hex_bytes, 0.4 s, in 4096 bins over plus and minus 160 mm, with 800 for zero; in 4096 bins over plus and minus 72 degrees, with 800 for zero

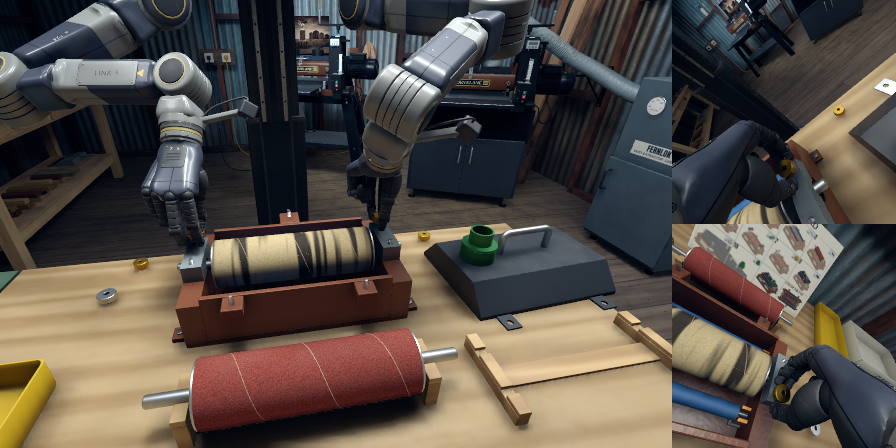R -219 280 480, 1 100 1, 2 1 -100, 21, tips 15 29 125, 24 64 126, 6 66 125, -10 40 66, -21 39 60. L 75 280 533, -1 100 0, 12 0 -99, 21, tips 15 -29 125, 24 -65 126, 7 -65 126, -10 -40 66, -21 -39 60. Base. Camera 397, 0 48 88, 100 0 0

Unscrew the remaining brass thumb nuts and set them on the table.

8057FC7FB7FF80294AF738138B87C17F17AB7E48007B87DF8018027DA8077FF7DE8078068007FB7FB947F6980C7677CA7F384A7DC7F38497E08008017E07FD7FF7E6800800800
